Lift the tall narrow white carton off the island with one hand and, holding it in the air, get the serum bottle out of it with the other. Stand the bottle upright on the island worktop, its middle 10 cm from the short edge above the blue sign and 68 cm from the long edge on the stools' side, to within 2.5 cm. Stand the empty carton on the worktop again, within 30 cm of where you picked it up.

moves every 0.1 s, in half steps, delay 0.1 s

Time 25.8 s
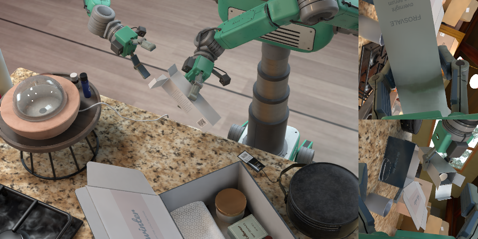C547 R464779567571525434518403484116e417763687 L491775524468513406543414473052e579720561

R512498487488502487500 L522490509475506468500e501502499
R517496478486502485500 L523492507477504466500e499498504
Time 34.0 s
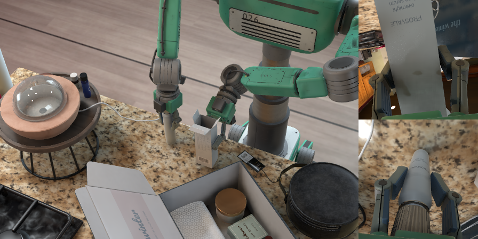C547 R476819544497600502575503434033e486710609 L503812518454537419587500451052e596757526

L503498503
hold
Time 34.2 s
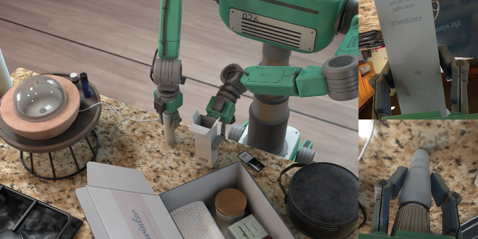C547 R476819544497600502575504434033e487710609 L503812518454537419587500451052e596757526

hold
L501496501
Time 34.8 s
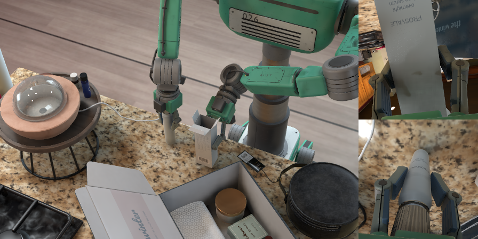C547 R475819544497600502575503434033e487710609 L503812518454538419587500451052e596757526

hold
hold
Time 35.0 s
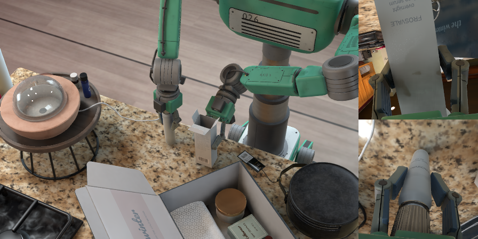C547 R475819544497600502575503434033e487710609 L502812518454538419587500451052e596757526

R500498503503500500500
R500500503507500504500
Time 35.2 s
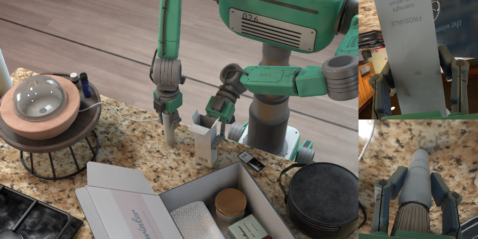C547 R475819544497600502575503434033e487710609 L502812518454538419587500451052e596757526

R503504503507500504500
R504508501 L503498500
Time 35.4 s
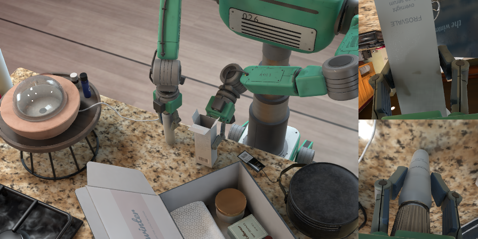C547 R475819545497600504575505434033e487711609 L502812518454538419587500451052e596757526

R503508503
R500508503
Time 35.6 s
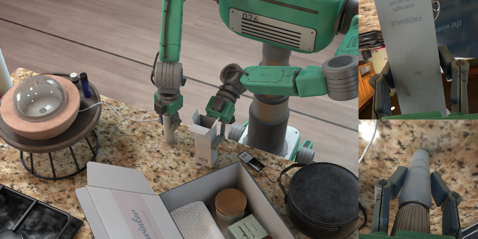C547 R475820545496600506575507434033e488712607 L502812518454538419587500451052e596757526

R500510503
R501496501
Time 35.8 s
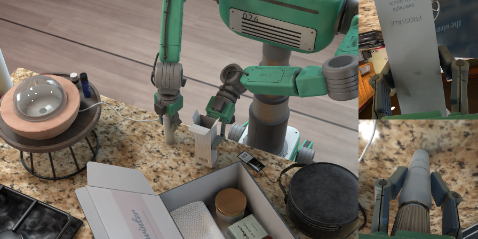C547 R475821545495600505575507434033e488712607 L502812518454538419587500451052e596757526

hold
hold
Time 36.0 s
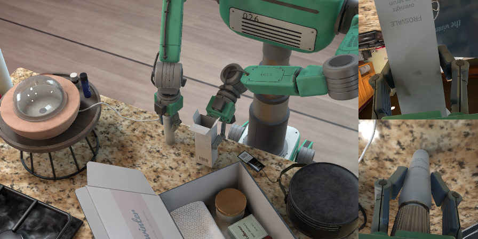C547 R475821545495600505575507434033e488712607 L503812518454538419587500451052e596757526

hold
hold
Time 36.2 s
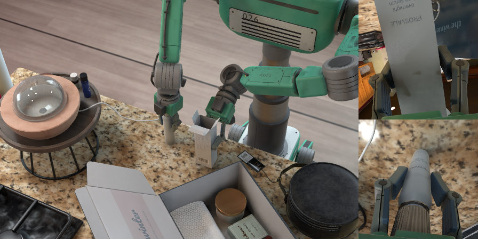C547 R475821544496600506575507434033e488712607 L502812518454538419587500451052e596757526

hold
R501496501500500500538
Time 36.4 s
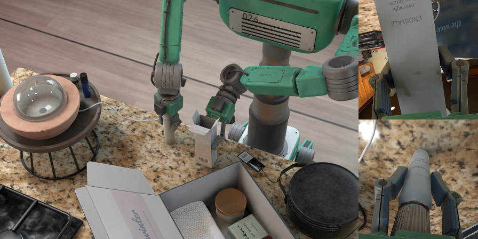C547 R475821545495600506575507434033e488712607 L502812518454538419587500451052e596757526

hold
hold
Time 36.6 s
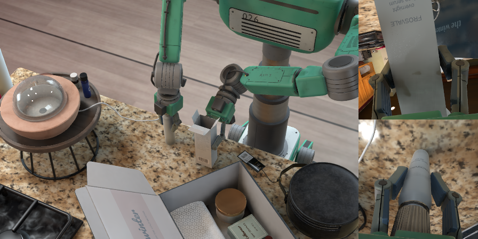C547 R475821544496600506575507434033e488712607 L502812518454538419587500451052e596757526

hold
hold
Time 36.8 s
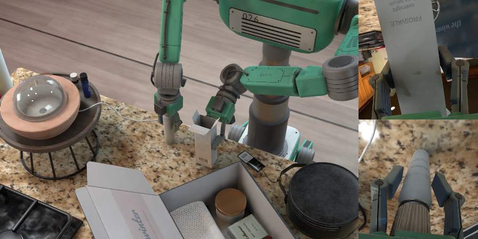C547 R475820544496600506575507434056e488712607 L502812518454538419587500451052e596757526

hold
hold
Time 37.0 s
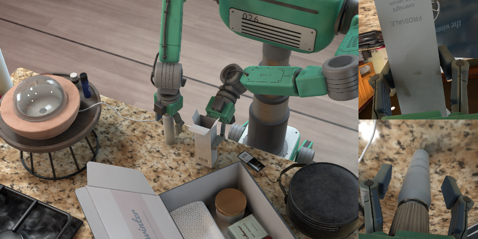C547 R475820544496600506575507434071e488712607 L502812518454538419587500451052e596757526

hold
L501500501
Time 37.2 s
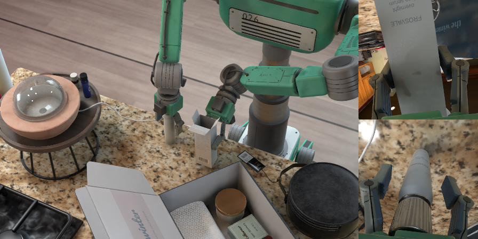C547 R475820544496600506575507434071e488712607 L502812518454538419587500451052e596757526

R500490503 L501506501
R502476504 L503512503
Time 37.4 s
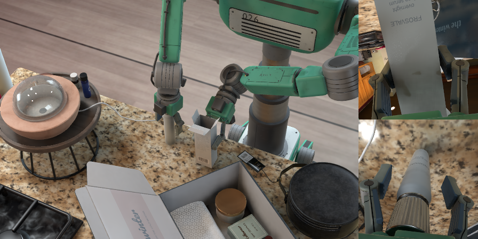C547 R475820544496600506575507434071e488712607 L502812518454538419587500451052e596757526

R503452503 L503518503
R503428503 L503522503
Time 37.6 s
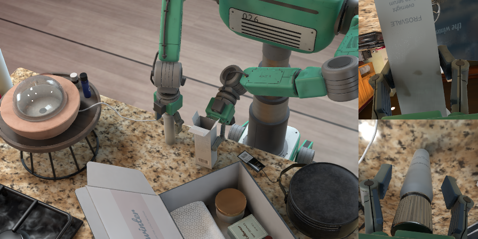C547 R475819545496600506575507434071e488711608 L502814518454538419587500451052e595758526

R503404505 L501518501e493508502
R504394514 L501510501500500500537e495498503
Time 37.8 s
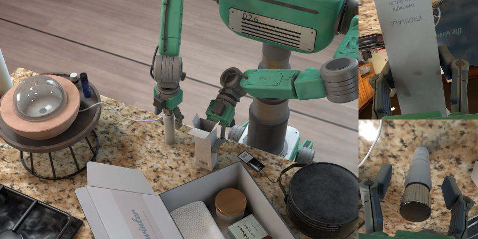C547 R475812545495600506575507434071e489708611 L502816518454538419587500451052e595759526

R506400524 L501502501e495498503
R506418532501500501500 Le500500500
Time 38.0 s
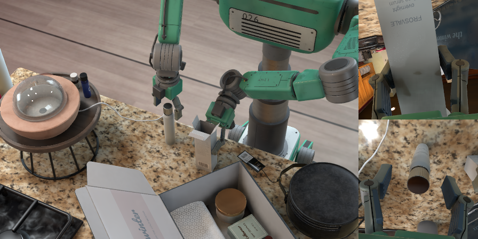C547 R475802546495600505575507434071e490704616 L502818518454538419587500451052e594759527

R506442532 L501498501
R506466527 L501498501
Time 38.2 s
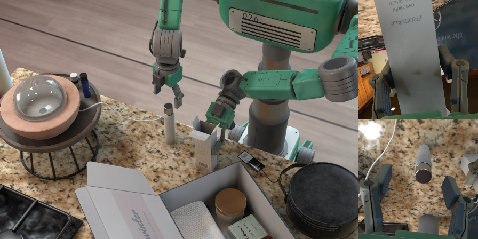C547 R476793549495600505575507434071e491700621 L502818518454538419587500451052e594759527

R504484514
hold
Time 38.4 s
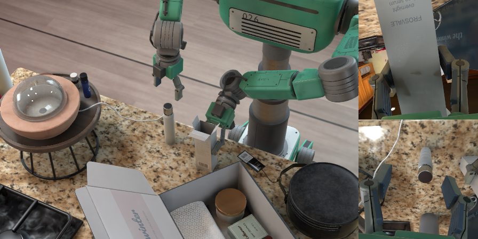C547 R476789551495600506575508434071e492698625 L502818518454538419587500451052e594759527

R501498501
hold
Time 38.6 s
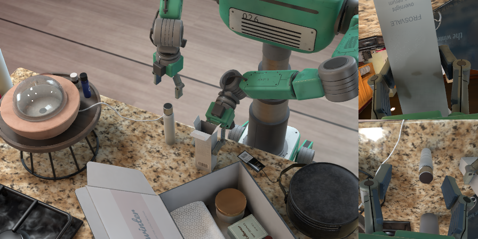C547 R476789552495600506575508434071e492697625 L502818518455538419587500451065e594759527

hold
hold
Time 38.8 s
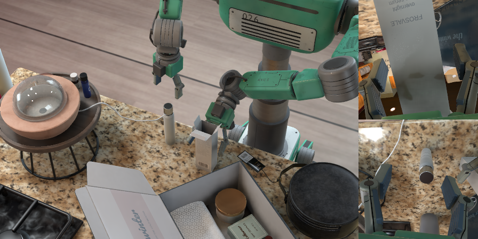C547 R476789552495600506575508434071e492698625 L502818518455538419587500451089e594759527

hold
hold
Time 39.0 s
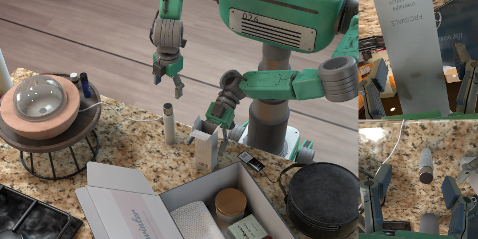C547 R476789552495600506575508434071e492697625 L502818518455538419587500451089e594759527

hold
hold
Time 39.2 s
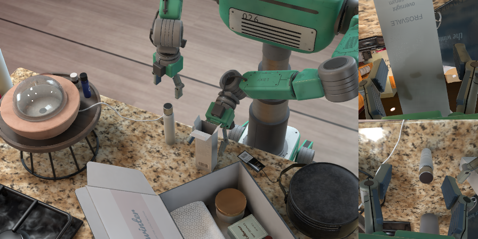C547 R476789552495600506575508434071e492697625 L502818518455538419587500451089e594759527

hold
hold
